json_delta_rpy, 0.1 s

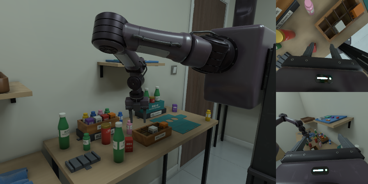R 415 -301 443, 48 87 -7, 87 -49 -9, 110. L 408 198 145, 9 -18 -98, -71 -70 6, 55. Base. Camera -181 748 458, 72 -66 -20, -67 -74 3

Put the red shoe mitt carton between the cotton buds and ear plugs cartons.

{"left": {"position": {"x": 0.0, "y": 15.3, "z": -4.3}, "rotation": {"roll": 2.0, "pitch": 1.0, "yaw": 2.9}}}
